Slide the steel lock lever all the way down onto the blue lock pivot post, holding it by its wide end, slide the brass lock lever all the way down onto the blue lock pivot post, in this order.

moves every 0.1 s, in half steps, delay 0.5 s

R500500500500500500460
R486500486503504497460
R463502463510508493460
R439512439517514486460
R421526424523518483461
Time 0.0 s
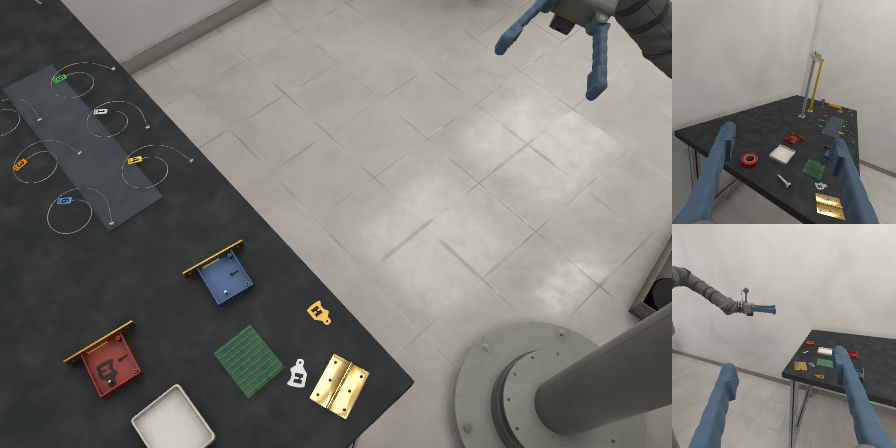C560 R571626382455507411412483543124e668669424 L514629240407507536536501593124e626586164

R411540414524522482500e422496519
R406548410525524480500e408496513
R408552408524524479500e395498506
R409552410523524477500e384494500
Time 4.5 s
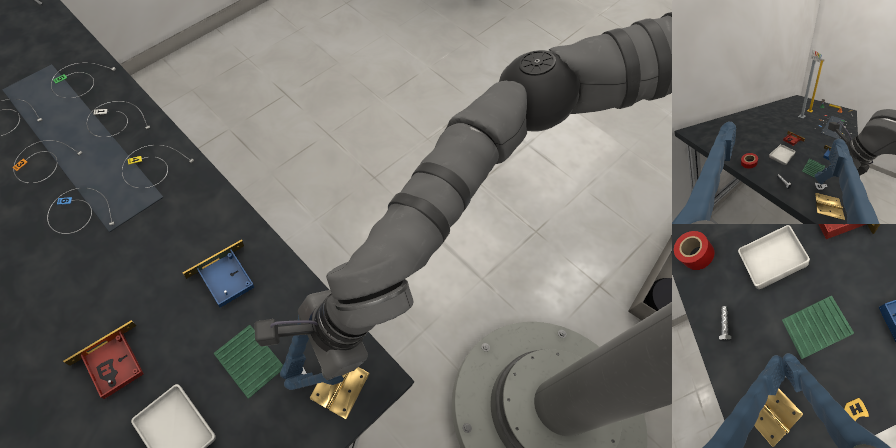C560 R483691294461591483459500591000e563621367 L514629240407507536536501593124e626586164

R500510500
R500508500
R500508500
R500508500
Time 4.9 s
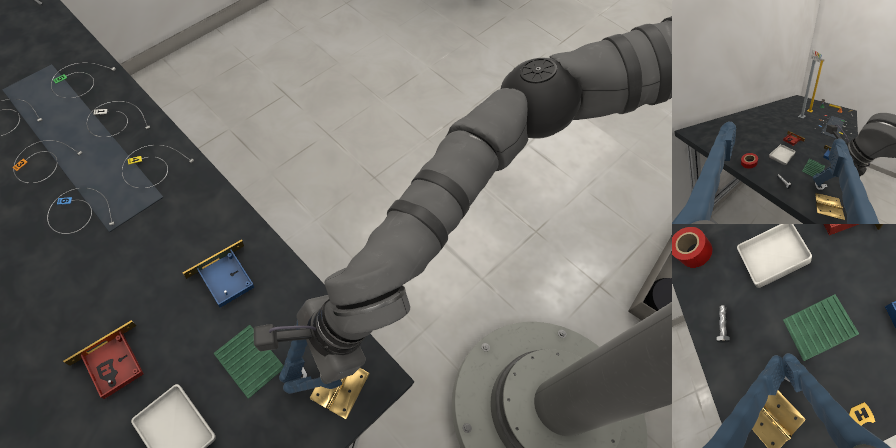C560 R483693293462591483459500591000e564622365 L514629240407507536536501593124e626586164

R500508500
R500508500
R500508500
R500508500
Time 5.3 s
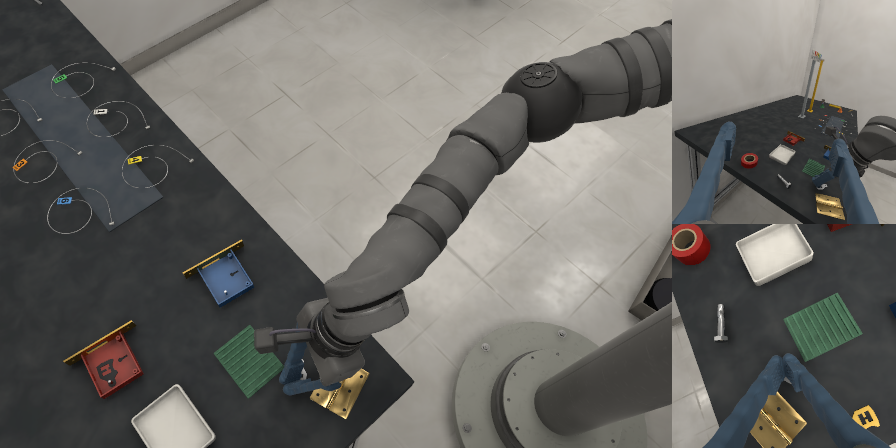C560 R483695293461591483459500591000e564623364 L514629240407507536536501593124e626586164

R500500500
hold
hold
hold
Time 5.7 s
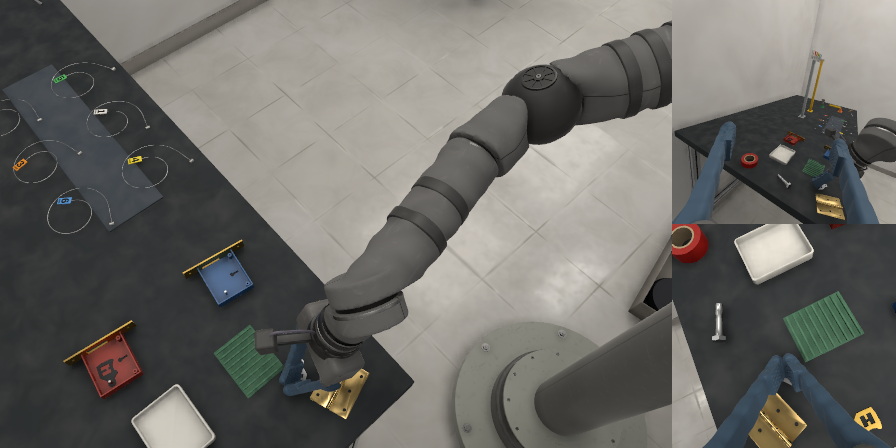C560 R483696293461591483459500591000e564623364 L514629240407507536536501593124e626586164

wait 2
R501504501
R500506503
R501508510
R501508518
R503508528
R504508535
R504508541
R504508544
R504508544
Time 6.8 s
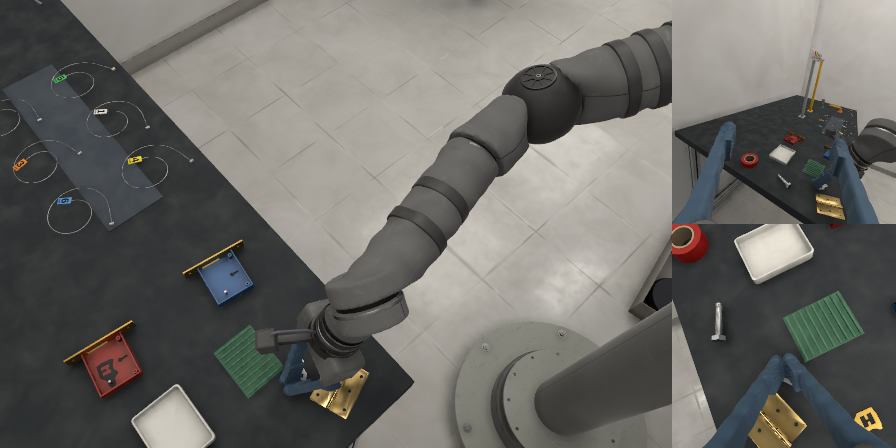C560 R483696293461591483459500591000e564623364 L514629240407507536536501593124e626586164

R504508541
R506508537
R504506533
R501502524
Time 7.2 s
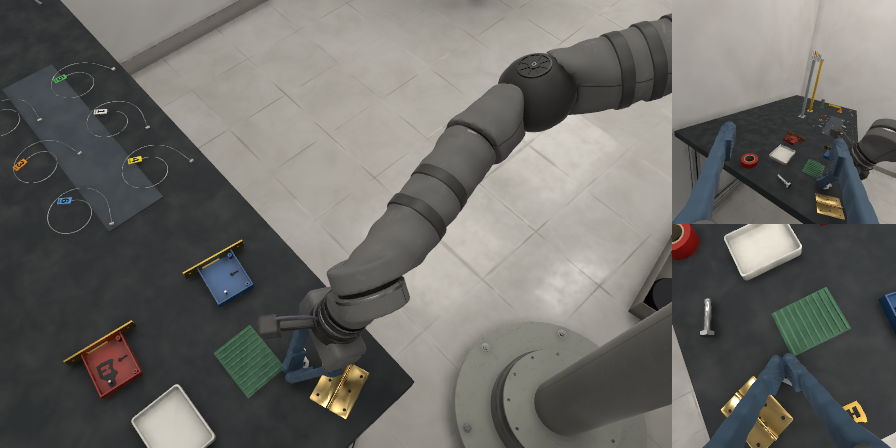C560 R483696298461590483459500591000e564624370 L514629240407507536536501593124e626586164

R500498511
R504498496
R507498482
R507502479
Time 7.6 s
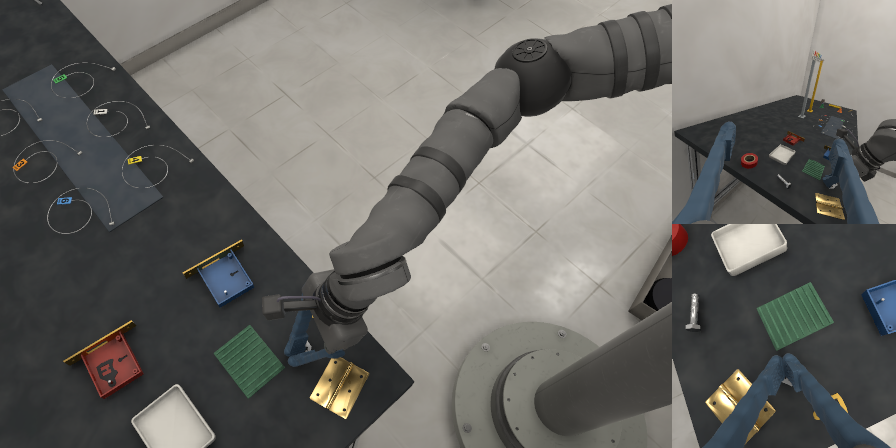C560 R484696305461590482459500591000e564624378 L514629240407507536536501593124e626586164

R503508489
R497508503
R492508511
R485506521
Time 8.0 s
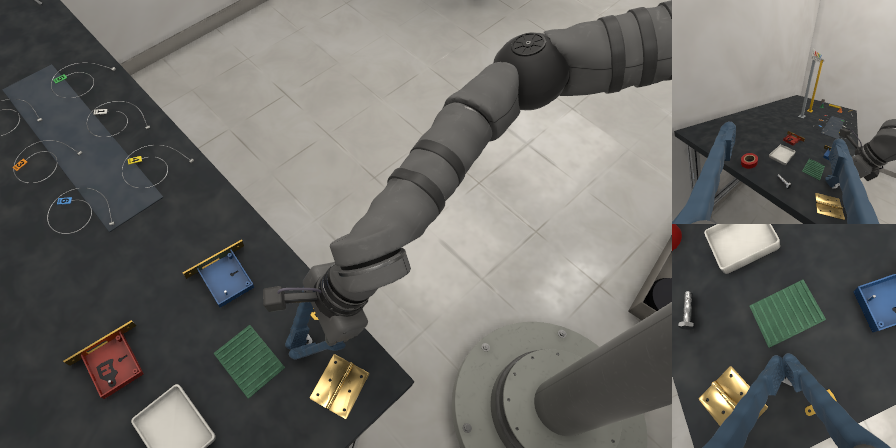C560 R484696306461591483459500591000e564624379 L514629240407507536536501593124e626586164

R480506528
R477508534
R476506535
R475506540
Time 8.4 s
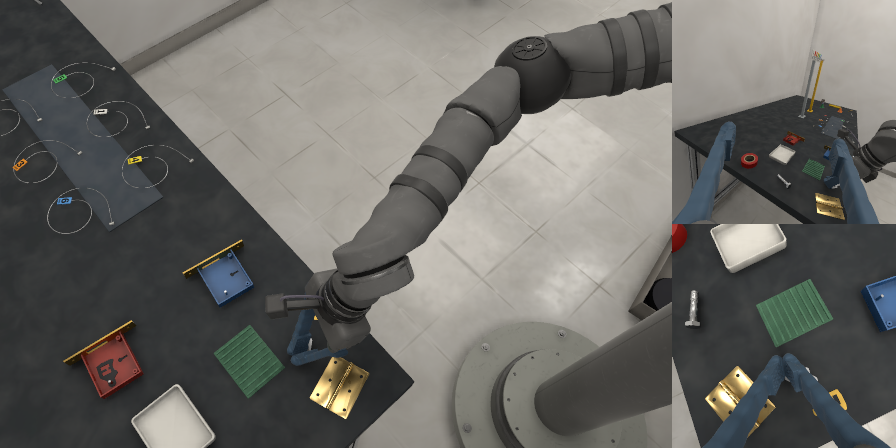C560 R485696304461591483459500591000e564624378 L514629240407507536536501593124e626586164

R473506541
R473506541
R473508541
R476506538
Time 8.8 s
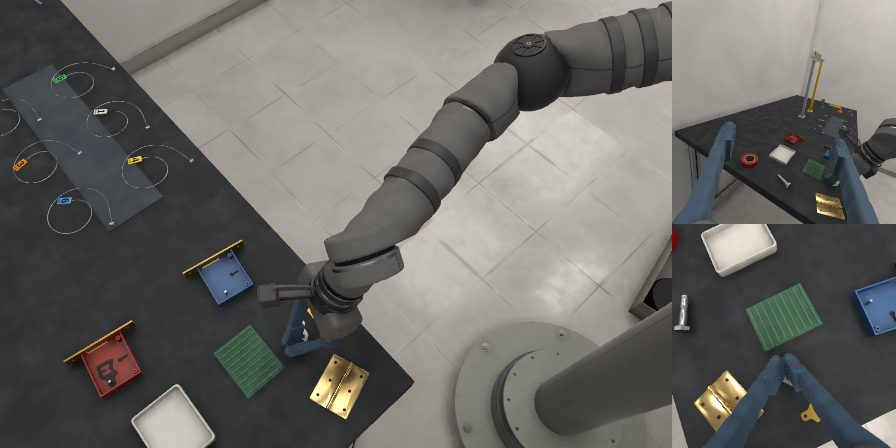C560 R482696307461591482459500591000e564624379 L514629240407507536536501593124e626586164

R477506537
R479508533
R482506527
R487502518
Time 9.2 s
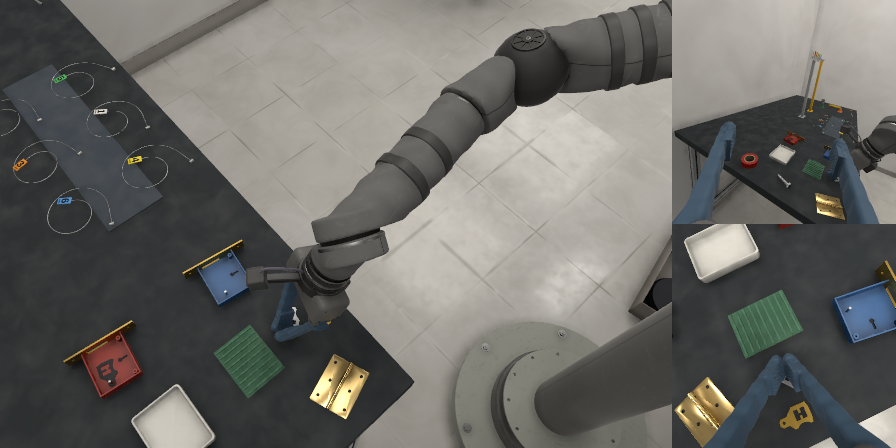C560 R478696314461591483459500591000e564623380 L514629240407507536536501593124e626586164

R492498514
hold
hold
R499498499
